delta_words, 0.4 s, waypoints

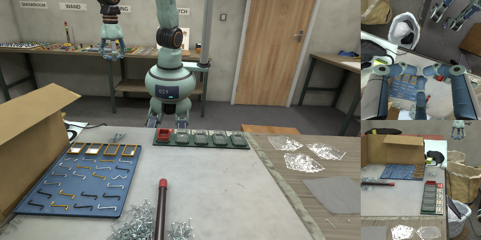R -280 203 955, 0 100 1, 98 0 -19, 14, tips 0 -18 131, 12 7 131, -12 7 131. Base. Camera 488, 2 45 89, 100 -4 0

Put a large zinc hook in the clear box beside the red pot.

R left 1 ccw 1 open 3t500501502i502502502m498502502 B522549538
